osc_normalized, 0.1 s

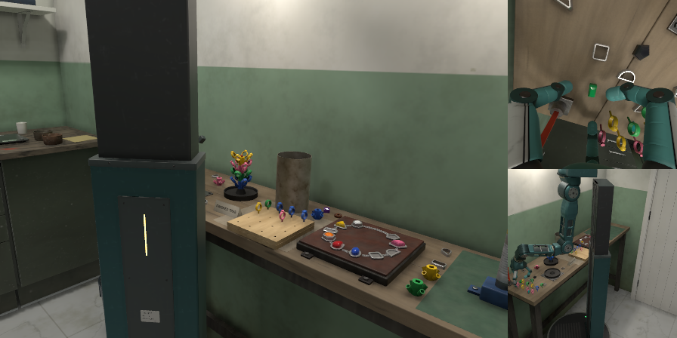R 399 66 877, 0 0 -100, -70 72 0, 75, tips 0 -43 150, 27 15 138, -55 32 152. Base. Camera -918 -278 1254, 96 5 -27, 6 -100 3

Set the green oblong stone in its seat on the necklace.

[0.000, 0.000, 0.000, 0.000, 0.000, 0.000, 0.14, 0.000, 0.034, -0.032, -0.014, -0.006, -0.002, 0.000, 0.000, 0.000, 0.000, 0.000, 0.000]
